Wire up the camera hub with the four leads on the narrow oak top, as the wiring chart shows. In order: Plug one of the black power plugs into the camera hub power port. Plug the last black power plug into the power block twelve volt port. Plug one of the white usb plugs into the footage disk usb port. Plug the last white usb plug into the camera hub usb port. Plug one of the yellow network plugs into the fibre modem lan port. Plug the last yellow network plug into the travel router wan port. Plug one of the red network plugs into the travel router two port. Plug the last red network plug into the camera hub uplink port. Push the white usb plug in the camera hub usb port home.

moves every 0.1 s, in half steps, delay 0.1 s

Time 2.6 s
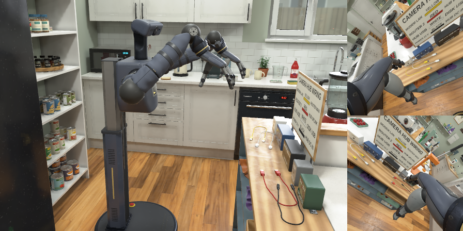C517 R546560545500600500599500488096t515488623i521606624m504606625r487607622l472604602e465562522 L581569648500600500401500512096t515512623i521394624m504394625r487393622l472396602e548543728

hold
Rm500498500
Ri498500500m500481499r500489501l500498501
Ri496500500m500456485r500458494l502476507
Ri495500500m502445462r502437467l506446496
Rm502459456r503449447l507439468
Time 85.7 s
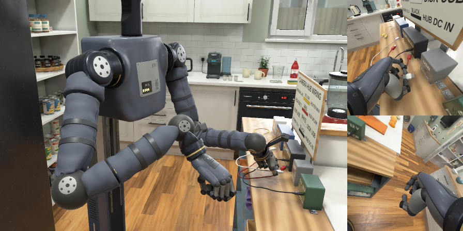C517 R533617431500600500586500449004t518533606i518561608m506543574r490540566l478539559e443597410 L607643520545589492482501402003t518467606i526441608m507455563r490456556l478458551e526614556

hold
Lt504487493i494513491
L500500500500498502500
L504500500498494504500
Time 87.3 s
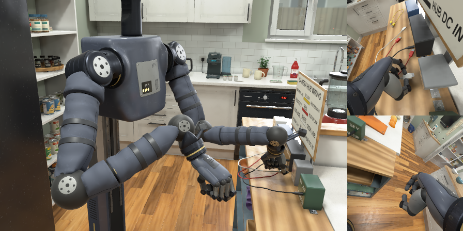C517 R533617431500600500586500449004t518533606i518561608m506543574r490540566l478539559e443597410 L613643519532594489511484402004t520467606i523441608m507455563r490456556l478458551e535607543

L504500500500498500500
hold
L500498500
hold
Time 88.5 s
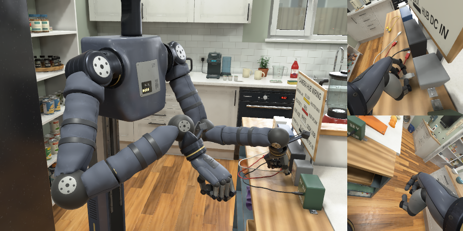C517 R533617431500600500586500449004t518533606i518561608m506543574r490540566l478539559e443597410 L614643519532595493498493400004t520467606i523441608m507455563r490456556l478458551e535608545

L500498500508512497500
L500498500508510497500
L500500500508510497500
L502498500506510498500
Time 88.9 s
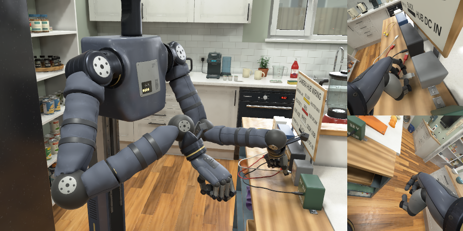C517 R533617431500600500586500449004t518533606i518561608m506543574r490540566l478539559e443597410 L615643519533594495490499401004t520467606i523441608m507455563r490456556l478458551e535608547

L504498500504506498500
L506500500
L508500499
L508500497
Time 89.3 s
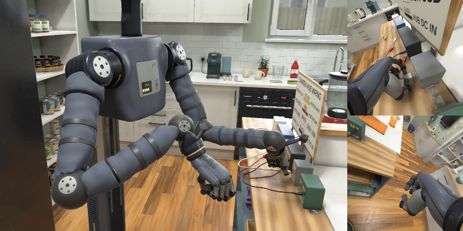C517 R533617431500600500586500449004t518533606i518561608m506543574r490540566l478539559e443597410 L616643519534594496487501401004t520467606i523441608m507455563r490456556l478458551e536608547

L508500497497500492500
L508500497497500486500
Lt504486492i499515490
L504498500500500496500t504483491i499517489
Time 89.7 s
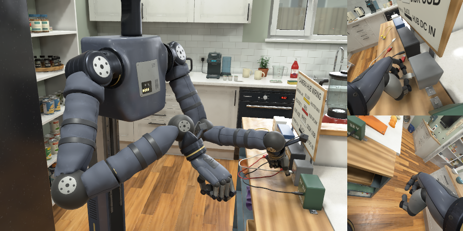C517 R533617431500600500586500449004t518533606i518561608m506543574r490540566l478539559e443597410 L617643518539592495487500401004t519467606i523441608m507455563r490456556l478458551e535609547

Lt504480489i501519488
Lt504477486
Lt504475483i505521485
Lt504473482i506523483
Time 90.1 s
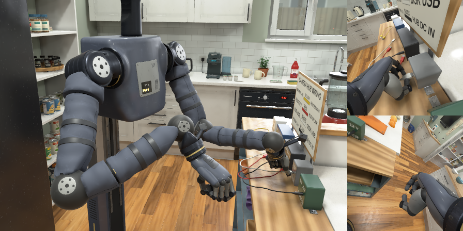C517 R533617431500600500586500449004t518533606i518561608m506543574r490540566l478539559e443597410 L617642518540592495487500401004t521467607i518441608m507455563r490456556l478458551e535609547

L506500506
L508500505t503473481
L510500505
L514498505e512494505
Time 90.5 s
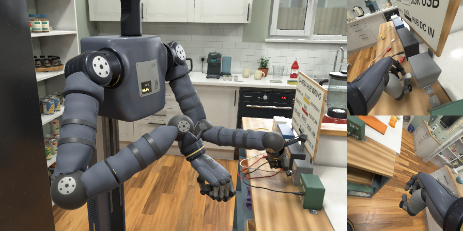C517 R533617430500600500586500449004t518533606i518561608m506543574r490540566l478539559e443597410 L617642517540592495487500401004t521467607i518441608m507455563r490456556l478458551e535609547

L516498505
L520498505
L522500503
L522500503
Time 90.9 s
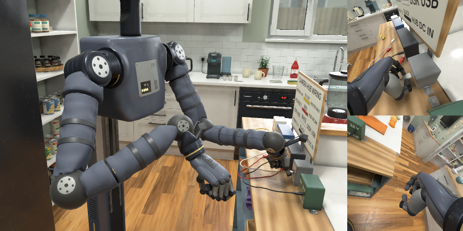C517 R533617431500600500586500449004t518533606i518561608m506543574r490540566l478539559e443596410 L618642517539592495487500401004t520467607i518441609m507455563r490456556l478458551e536608547

L522498503
L524498500
hold
Lt502474482i506524481
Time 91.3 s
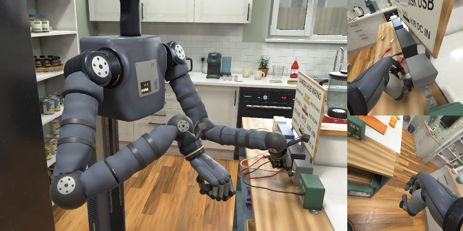C517 R533617431500600500586500449004t518533606i518561608m506543574r490540566l478539559e443596410 L619642517539592495487500401004t519467607i518441609m507455563r490456556l478458551e537607547

hold
hold
hold
L502500502
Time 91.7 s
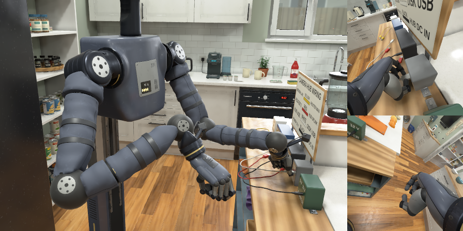C517 R533617431500600500586500449004t518533606i518561608m506543574r490540566l478539559e443596410 L620642517540592495487500401004t518467607i518440609m507455563r490456556l478458551e538607547

L492500505
L490500505
hold
hold
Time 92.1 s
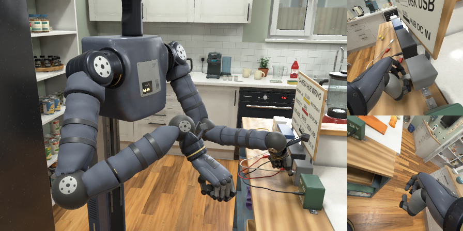C517 R534617431500600500586500449004t518533606i518561608m506543574r490540566l478539559e443596410 L620642517540591495487500401004t518467607i518441609m507455563r490456556l478458551e536608547

L496500502t502479487i504520486
L500500500t500492496i501508496
L502500500t500501500i500499500
L500496500t500502500i500498500
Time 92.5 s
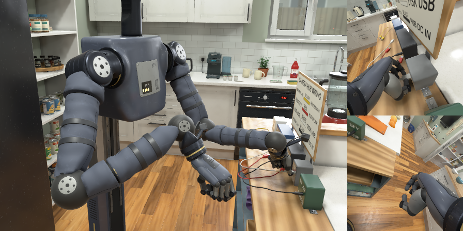C517 R533617431500600500586500449004t518533606i518561608m506543574r490540566l478539559e443596410 L619642517540592495487500401004t519467607i518441609m507455563r490456556l478458551e537608547

L494480502t500504501i500496500
L488462503
L486456503t500501499i500497499m500501503r500501502l500501501
L486458503i500499499m500501507r500502506l501503503
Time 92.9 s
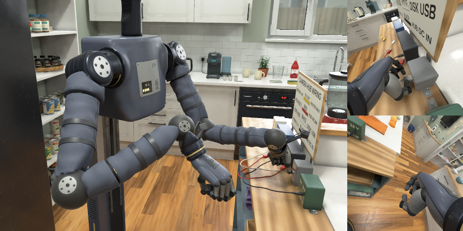C517 R533617431500600500586500449004t518533606i518561608m506543574r490540566l478539559e443596410 L618637518540592495488500401010t518471608i518437609m507455563r490457556l478458551e536608548

L492474501t499499499m500502507r500501504l500501504
Lt499499500m500500507r500503504l500501503
Lm500500505r500502504l500499504
Lr500501505l501501504
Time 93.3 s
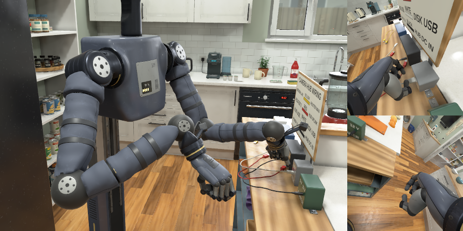C517 R533617431500600500586500449004t518533606i518561608m506543574r490540566l478539559e443597410 L616632518540592495487500401008t518470607i518436608m507457572r490460562l478460555e536608548

L500498504t500502500i500498500l501501504
L501494520500494500500
L503488540500488498500
L504486566500480498500i499500500
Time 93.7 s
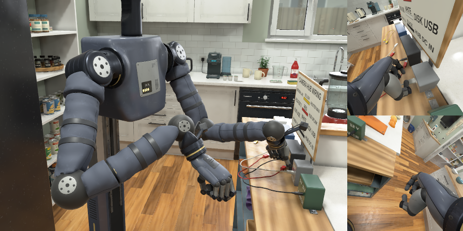C517 R533617431500600500586500449004t518533606i518561608m506543574r490540566l478539559e443596410 L617631521540592496490500400011t518471607i518435608m507457574r490460566l479461559e537608549

L504490586500474498500e504502538
L506496596500470498500e505502540
L506502598500468498500e504502536
L506506596500468498500
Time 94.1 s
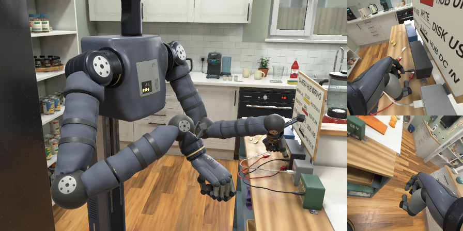C517 R533617431500600500586500449004t518533606i518561608m506543574r490540566l478539559e443596410 L618630539542591504510500400011t518471607i517435608m507457574r490460566l479461559e537609557

L506512596502466498500
L506516596502466498500
L506520596502466498500e501500514
L506526594502466498500e500500504
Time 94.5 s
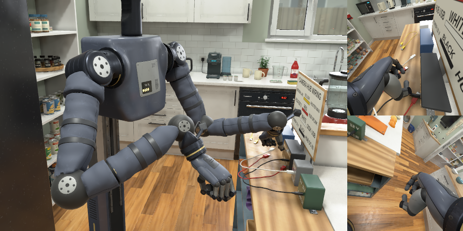C517 R533617431500600500586500449004t518533606i518561608m506543574r490540566l478539559e443596410 L619632561541590515534500406011t518471607i517435608m507457574r490460566l479461559e538609562

L504530592502468498500
L506532588502468498500e508496503
L505534582502470498500e510494495
L504532562502478498500
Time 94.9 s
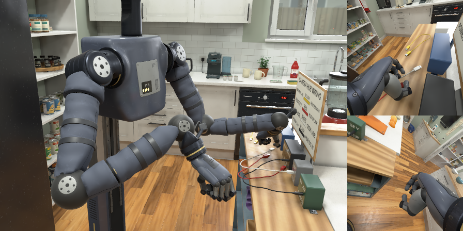C517 R533617431500600500586500449004t518533606i518561608m506543574r490540566l478539559e443596410 L620639581537589525556500417011t518471607i517435608m507457574r490460566l479461559e539608562

L503526542502486498500
L501514522500492500500
hold
hold
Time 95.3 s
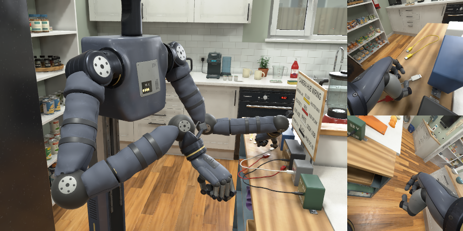C517 R533617431500600500586500449004t518533606i518561608m506543574r490540566l478539559e443596410 L621644589535589528563500423011t518471607i517435608m507457574r490460566l479461559e541607563

hold
L509510509
L519520517
L521526517502500498500
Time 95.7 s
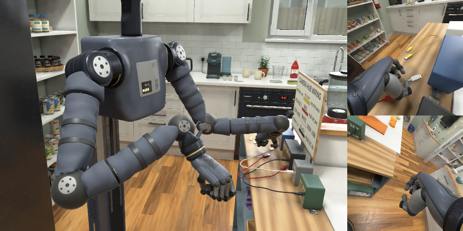C517 R533617431500600500586500449004t518533606i518561608m506543574r490540566l478539559e443596410 L622646590535589529563500423011t518471607i517435608m507457574r490460566l479461559e542606564

L519528513
L511528507500500500500
L504524504
L500514502
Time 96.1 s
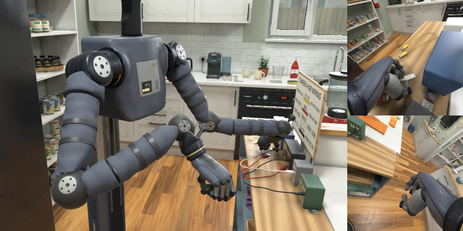C517 R533617431500600500586500449004t518533606i518561608m506543574r490540566l478539559e443596410 L625652592535589529563500423011t518471607i517435608m507457574r490460566l479461559e545605564

hold
hold
L500502500t500496500i501504500
L500500500t500495500i501505500
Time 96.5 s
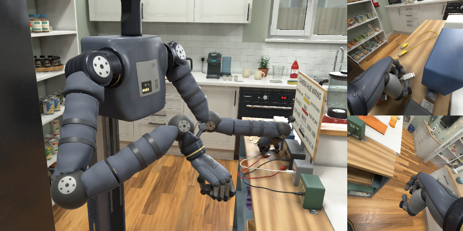C517 R533617431500600500586500449004t518533606i518561608m506543574r490540566l478539559e443596410 L625652592535589529563500423010t518471607i518436608m507457574r490460566l479461559e545605564

Li501505500
Li500505500
Lt500498498i501505498
Lt501488493i503513492m500500498r500500498l500499498
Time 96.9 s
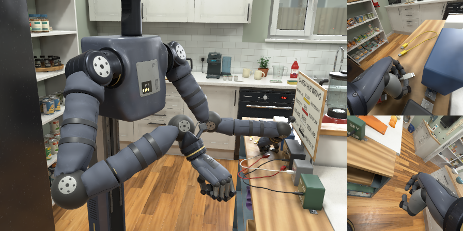C517 R533617431500600500586500449004t518533606i518561608m506543574r490540566l478539559e443596410 L625652592535589529563500423004t518468607i518440608m507457574r490460566l479461559e545605564

Lt502479486i504520485m500500497r500500497l501500497
Lt502483491i502516489m500500497l501499497
Lt501486493i500515491m500500497r500500497l501499497
Lt502488494i501513493m500500497r500500497
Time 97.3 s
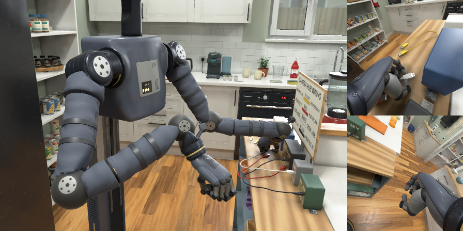C517 R533617431500600500586500449004t518533606i518561608m506543574r490540566l478539559e443596410 L625652592535589529563500423003t518467606i519441608m507456570r490460563l479460556e545605564

Lm500500497l500500498
L500496500m500500497r500500497l500500498
L498478496500502500500
L493460488500506500500m500500497r500499497l500499498
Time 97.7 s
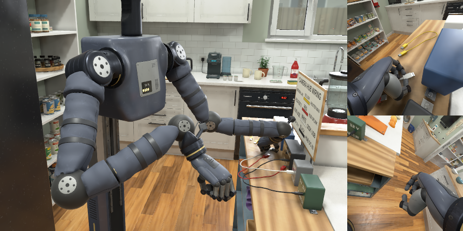C517 R533617431500600500586500449004t518533606i518561608m506543574r490540566l478539559e443596410 L625650592535589529563500422004t518467606i519441608m507456567r490460559l479460553e544605564

L486452475500516500500
L482456463500528500500
L477466455500534500500t501486493i502514492m500499498r500499499l500499499
L477476451500536500500t502484491i503517490
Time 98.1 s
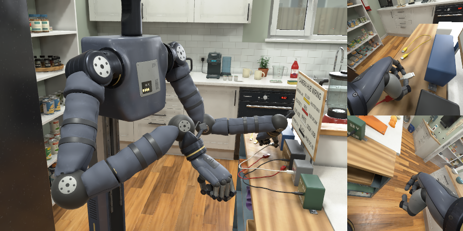C517 R533617431500600500586500449004t518533606i518561608m506543574r490540566l478539559e443596410 L621640583541589521545500411004t518467606i520441608m507456564r490459557l478458552e536610565

L477486451500536500500t502481489i503519487
L479492451500536500500t503479487i503521485r499499499e457516517
L479496449500536500500t502483490i503517488m500499499l500500499e459514519
L479500449500536500500t501487493i502513492r500499498e461512517
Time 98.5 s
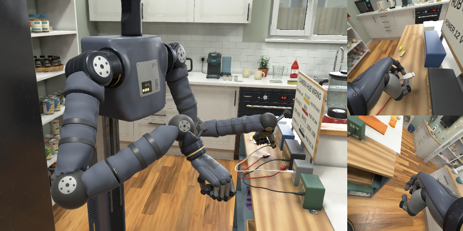C517 R533617431500600500586500449004t518533606i518561608m506543574r490540566l478539559e443596410 L617639573544589510523500403004t518467607i518441608m507455563r490458556l478458551e526613568

L481504449500536500500r500499499
L485508449500536500500
L489514451500534500500t501488493
L491516456500532500500
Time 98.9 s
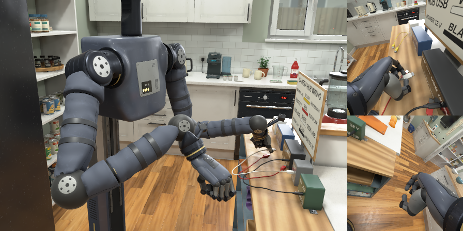C517 R533617431500600500586500449004t518533606i518561608m506543574r490540566l478539559e443596410 L614640562546589499497501400005t518467607i518441608m507454562r490457555l478458550e519615570

L496516468498526500500
L501512480498518498500
L501508490500510498500
L500502496500504500500
